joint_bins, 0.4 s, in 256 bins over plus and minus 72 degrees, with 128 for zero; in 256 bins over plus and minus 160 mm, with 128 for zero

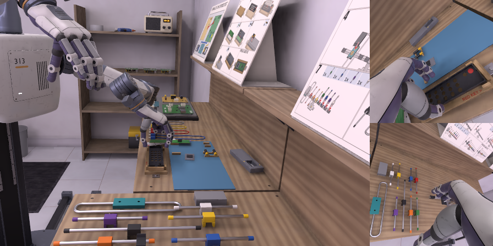R joints 99 55 -62 106 -104 98 -134, 542 -266 1115, 0 0 -100, 100 0 0, 96, tips 15 -12 123, 21 106 124, 4 106 125, -13 107 122, -28 104 102. L joints 61 34 -68 119 31 -112 92, 516 139 843, 2 1 -100, -88 -47 -2, 58, tips 15 -10 124, 24 -83 125, 6 -83 125, -10 -41 66, -22 -40 58. Torso joints 594. Base. Camera 960 -731 1210, -35 89 -28, 92 38 5

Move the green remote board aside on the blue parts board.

128 128 128 128 128 128 128 255 128 128 128 128 128 128 128 128 128 128 128 128 128 128 128 128 128 128 128 128 128 128 159 128 131 129 126 123 129 127 138 125 128 128 128 128 129 129 128 128 128 128
